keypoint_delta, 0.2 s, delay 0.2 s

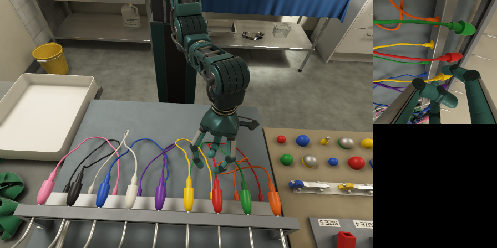R 75 497 255, -17 83 -54, -32 -56 -76, 35, tips 0 30 106, 21 12 152, -21 12 152. Base. Camera 1526, 2 79 61, 100 -3 0

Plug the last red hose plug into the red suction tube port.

R478486499490507525442511548t500500500i500500500m500500500 B500500500
